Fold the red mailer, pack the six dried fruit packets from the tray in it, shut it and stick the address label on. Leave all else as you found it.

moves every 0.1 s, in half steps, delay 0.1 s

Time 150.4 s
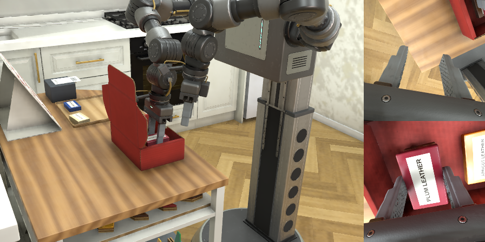C524 R478647549490599494449500586049e466548603 L502612511486599504517499598045e565522484

R502528501
R500520500500500500515
R497512501500500500512
hold
hold
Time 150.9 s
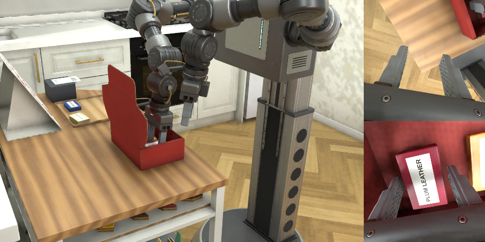C524 R478653549490599494449500586061e466553602 L502612511486599504517499598045e564522484

hold
hold
R500456500
R499414504
R488400523500508500500
R474424550500516500503
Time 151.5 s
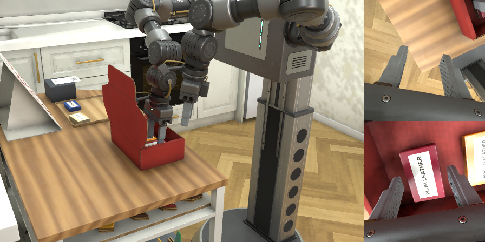C524 R478645549490599494449500586061e465547604 L502612511486599504517499598045e564522484

R454454577500526500500
R442480592500532500500e445476578
R437494601501536498500
R441496602501536498500
R441494602502534501500
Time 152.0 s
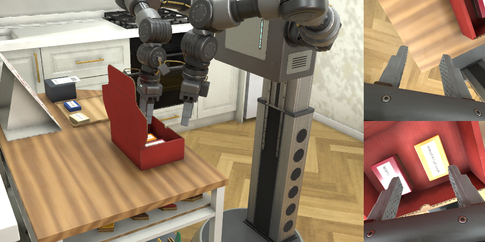C524 R467634567489599496469501595064e454538620 L502612511486599504517499598045e565522484

R441494602502534501500
R436496598502536501503e464494591
R431500594500536500500e470494591
R424504588500536500500
R419508584501538498500
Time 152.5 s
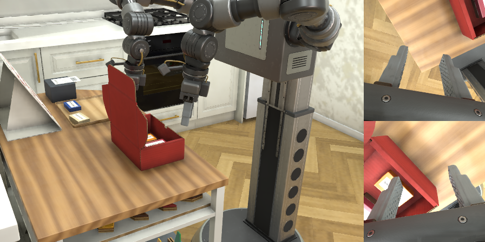C524 R452633591488599499498500600067e444537643 L502612511486599504517499598045e565522484

R415510578502538501500
R412514575502538501500
R410514574500536500500
R410514574500536500500
R412514575500538500500e496510554
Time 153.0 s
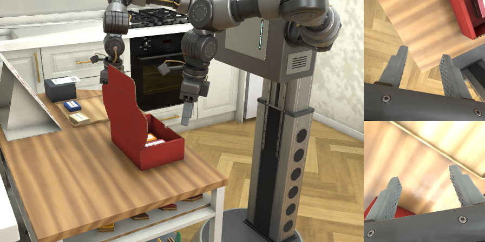C524 R431636610489599504530500595067e439541663 L502612511486599504517499598045e565522484

R413514573500538500500
R411512572499538502500
R410514574501538503500
R410514574501538503500
R412514575502536501500
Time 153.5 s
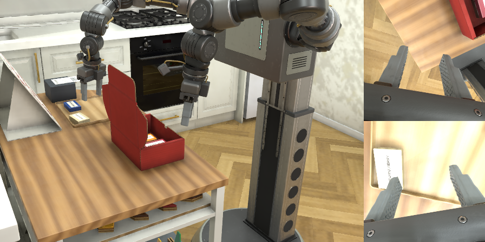C524 R409639629491599507559500581067e438545674 L502612511486599504517499598045e565522484

R415512572500536500500
R417512568500536500500
R426512561499532502500
R435508551501526503500
R461504531501516503500
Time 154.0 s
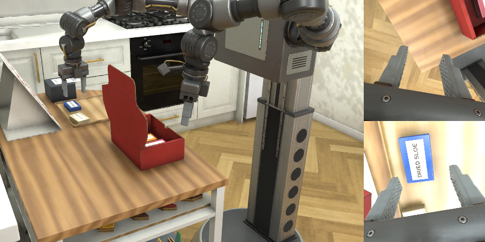C524 R388643646494599509580500559067e438551674 L502612511486599504517499598045e565522484

R483500511
hold
hold
hold
R508524488
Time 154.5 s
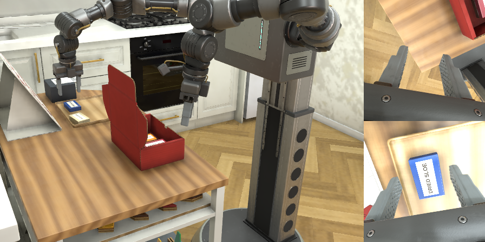C524 R383643650494599510584500554067e437553671 L502612511486599504517499598045e565522484

R515548476e498522487
R515560476e500530481
R510552482
R505540493
R503530497
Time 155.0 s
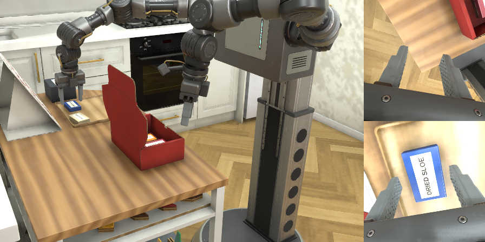C524 R385653646494599510584500554067e437558668 L502612511486599504517499598045e565522484

R500518500
hold
R500500500
R502498501500500500460
R500498500500500500460
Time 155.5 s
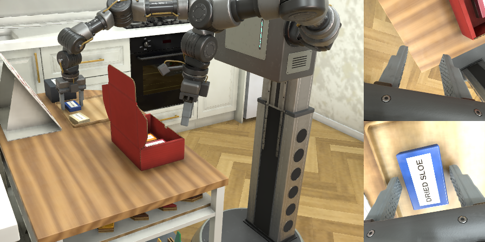C524 R386657646493599510584500554067e437561668 L502612511486599504517499598045e564522484

R500500500500500500460
R500500500500500500460
R502500501500500500490
R500500500500500500490
R500500500500500500490
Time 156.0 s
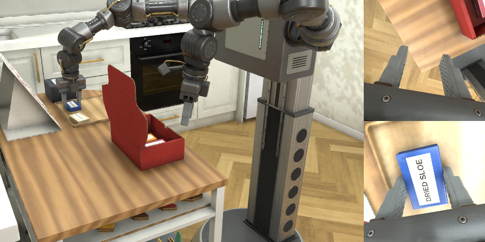C524 R386657646493599510584500554049e437561668 L502612511486599504517499598045e564522484

hold
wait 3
R508458494500488500500
R521420484500476500500
R545414463500466500500
R573442443501464498500
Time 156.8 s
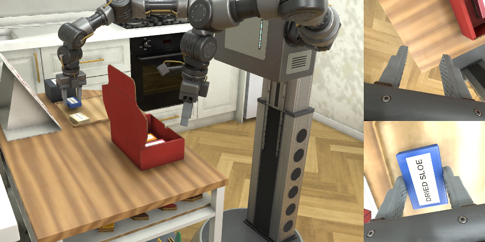C524 R387650644492599509580501560049e437555671 L502612511486599504517499598045e564522484

R588466431501462498500
R592478426501462498500
R594484425501462498500
R595484423498462499500
R596484426498464499500
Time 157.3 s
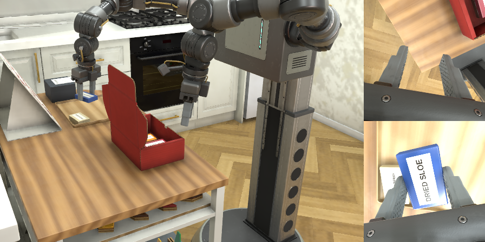C524 R407640628490599507557500582049e438546673 L502612511486599504517499598045e564522484

R596482428501464498500e503480455
R594482427501464498500e505480443
R595482423501462498500e507480437
R594484425500462500500e509482438
R592484426500462500500e512484430
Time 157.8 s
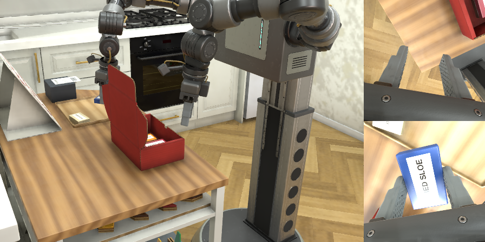C524 R430636610488599504529500596049e439542662 L502612511486599504517499598045e564522484

R587486427500462500500e515486429
R580488429501460498500e517488428
R568492433501458498500e520490433
R554496436498458499500
R544500441498458499500
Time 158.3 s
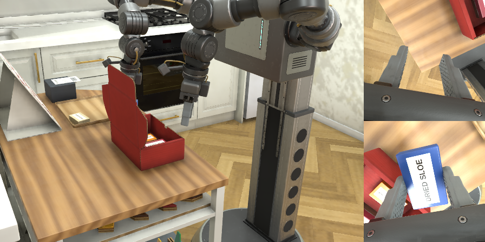C524 R451633592488599500495499600049e443539645 L502612511486599504517499598045e564522484

R539502444500458500500
R537504443500458500500
R536506441500460500500
R541516432498464499500
R542524428498472499500
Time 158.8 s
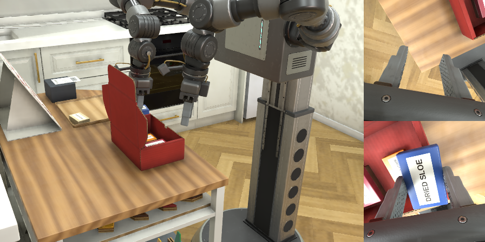C524 R461634578489599496461500592049e448539632 L502612511486599504517499598045e565522484

R531520449500484500500
hold
R501500498
R501500503498500499500
hold
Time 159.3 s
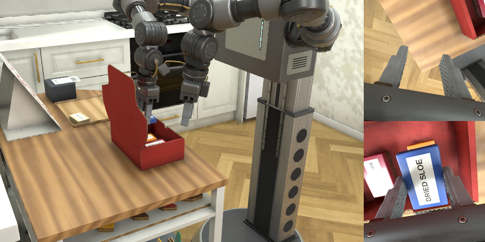C524 R467637568490599494449500586049e452542622 L502612511486599504517499598045e565522484

R500512500e501504496
R500532500e500518494
R500546500e501530490
R502550501
R500544500
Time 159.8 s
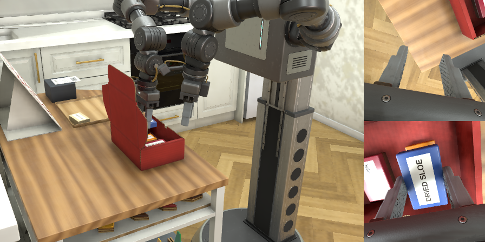C524 R467643568490599494449500586049e452545621 L502612511486599504517499598045e565522484

R500538500
R500530500
R502524501
R500516500500500500514
R500508500500500500512
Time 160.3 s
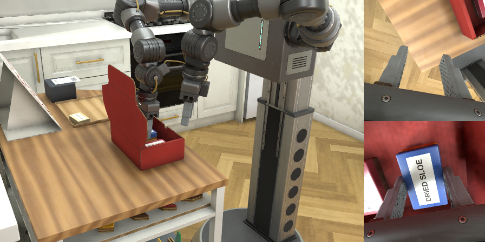C524 R467652568490599494449500586049e452552620 L502612511486599504517499598045e565522484

hold
hold
hold
hold
R500454500
R498412506500500500509
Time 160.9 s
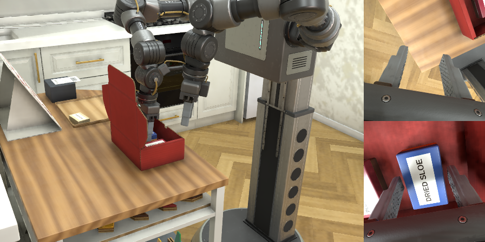C524 R467653568490599494449500586061e452553620 L502612511486599504517499598045e565522484

R490400528500504500500
R479422558503506499521
R466454585501508496500e466458585
R457476604502508494509
R452492610502510494500
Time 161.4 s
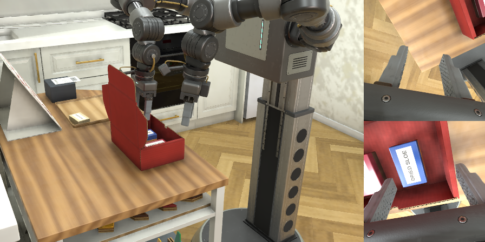C524 R463634577490599494452500587083e448539631 L503612511486599504517499598045e565522484

R449498614504510495500
R449504609503510497500
R447508607503508497500e480504610
R444512605501508496500e488504612
R441514606501508496503
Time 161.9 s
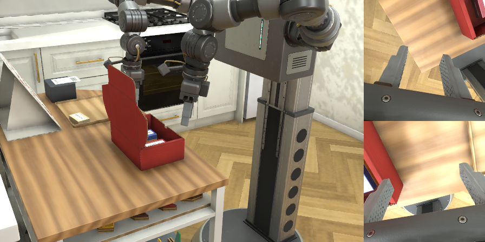C524 R451634604494600497459500591092e440539659 L502612511486599504517499598045e565522484

R441516606501508496500
R442516605503506497500
R444516603503506497500
R444516603503506497500
R442516605501508498500e519512590
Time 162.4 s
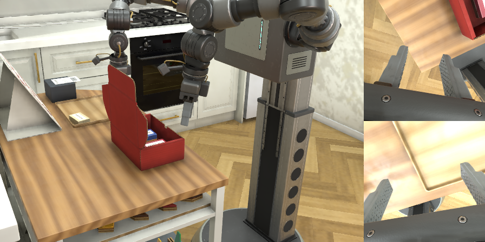C524 R436638630497600498464501593095e440542686 L502612511486599504517499598045e565522484

R442516605501508498500
R442516603501508498500
R446514600503508497500
R450512588
R459510573503504499500
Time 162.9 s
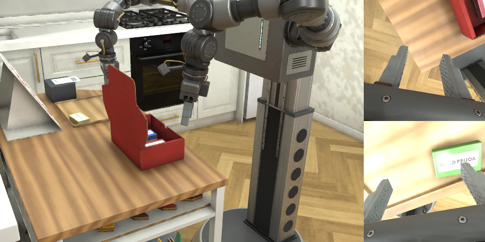C524 R422642655499600499470501595095e445546706 L502612511486599504517499598045e565522484

R476506544
R491502518500502500500
R499500502
hold
hold
